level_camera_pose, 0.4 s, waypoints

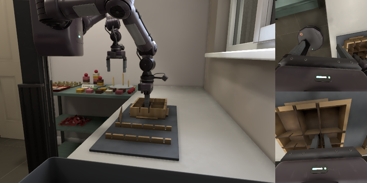R 48 249 894, 0 100 0, -19 0 -98, 18. L -136 91 1173, -1 100 0, 89 0 -46, 110. Base. Camera 301, 0 19 98, 100 0 0
R512562474500600500481500402018 L466523543499600500589500454110 B500500500

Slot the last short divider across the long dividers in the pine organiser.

R511553473500600500478500403018
